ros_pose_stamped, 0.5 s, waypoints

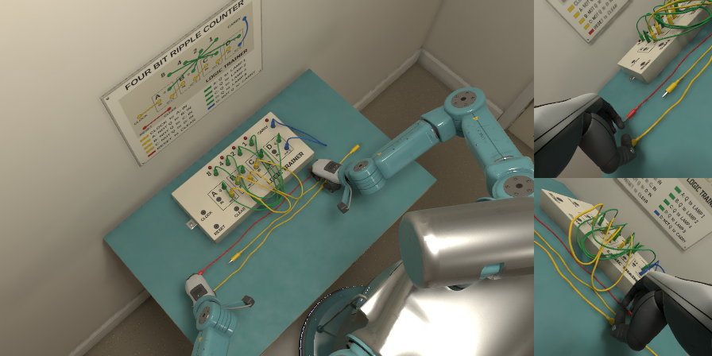R 432 -131 42, 0 0 -100, 100 7 0, 4, tips 18 34 106, 18 61 108, 6 43 74. L 425 310 41, 0 0 -100, -100 8 0, 5, tips 18 -33 107, 18 -61 108, 6 -44 74. Base. Camera 151 345 1387, 27 -26 -93, -69 -73 0
right_pose: {position: {x: 0.4324, y: -0.1306, z: 0.0421}, orientation: {x: 0.680, y: 0.733, z: 0.001, w: 0.001}}
right_gripper: {position: 0.0035}
right_thumb: {thumb_x: 0.0177, thumb_y: 0.0336, thumb_z: 0.1064}
right_index: {index_x: 0.0179, index_y: 0.0614, index_z: 0.1080}
right_middle: {middle_x: 0.0063, middle_y: 0.0429, middle_z: 0.0735}
left_pose: {position: {x: 0.4249, y: 0.3100, z: 0.0413}, orientation: {x: 0.677, y: -0.736, z: 0.000, w: 0.000}}
left_gripper: {position: 0.0045}
left_thumb: {thumb_x: 0.0178, thumb_y: -0.0327, thumb_z: 0.1068}
left_index: {index_x: 0.0181, index_y: -0.0609, index_z: 0.1075}
left_middle: {middle_x: 0.0061, middle_y: -0.0436, middle_z: 0.0739}
base: {forward: 0.0000, left: 0.0000, turn_left: 0.000}

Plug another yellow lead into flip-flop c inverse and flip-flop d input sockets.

right_pose: {position: {x: 0.4321, y: -0.1312, z: -0.0053}, orientation: {x: 0.671, y: 0.742, z: 0.004, w: 0.005}}
right_gripper: {position: 0.0037}
right_thumb: {thumb_x: 0.0176, thumb_y: 0.0330, thumb_z: 0.1062}
right_index: {index_x: 0.0178, index_y: 0.0613, index_z: 0.1077}
right_middle: {middle_x: 0.0062, middle_y: 0.0431, middle_z: 0.0738}
left_pose: {position: {x: 0.4241, y: 0.3103, z: -0.0053}, orientation: {x: 0.669, y: -0.744, z: 0.003, w: -0.006}}
left_gripper: {position: 0.0050}
left_thumb: {thumb_x: 0.0177, thumb_y: -0.0330, thumb_z: 0.1063}
left_index: {index_x: 0.0181, index_y: -0.0609, index_z: 0.1074}
left_middle: {middle_x: 0.0060, middle_y: -0.0435, middle_z: 0.0737}
base: {forward: -0.0001, left: 0.0000, turn_left: 0.000}
